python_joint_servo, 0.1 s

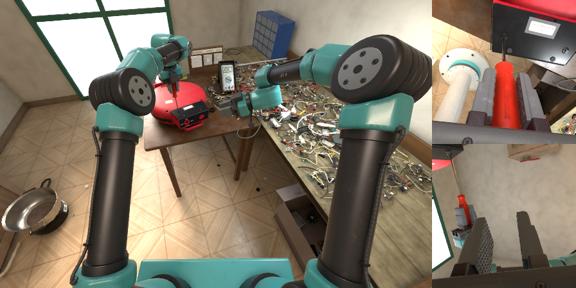R joints -7 39 89 59 57 -115, 641 -36 280, 8 92 -38, -100 9 0, 29. L joints -11 55 50 -19 79 -132, 801 192 281, 1 -1 -100, 53 -85 2, 21. Camera 48 -1 739, 66 -1 -75, -1 -100 0
right.servo_j([-0.119, 0.677, 1.552, 1.032, 0.991, -2.015])
right.gripper.move(0.029)
left.servo_j([-0.199, 0.963, 0.865, -0.336, 1.385, -2.308])
left.gripper.move(0.021)

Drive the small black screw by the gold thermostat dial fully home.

left.servo_j([-0.197, 0.969, 0.871, -0.340, 1.378, -2.307])
left.gripper.move(0.000)
